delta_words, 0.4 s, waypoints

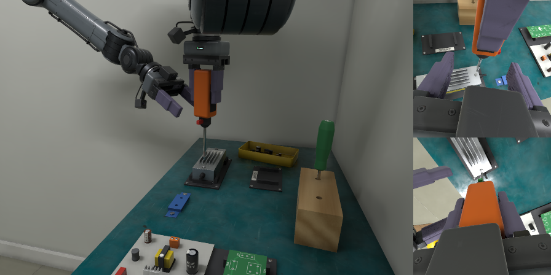R 0 105 659, 0 100 1, 84 0 -54, 46. L -42 137 690, 70 50 -51, -58 -1 -81, 80. Base. Camera 326, 0 30 95, 100 -2 0

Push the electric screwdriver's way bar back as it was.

R right 1 up 1 tipaway 0 close 10 L right 40 down 27 near 24 ccw 3 B500500500
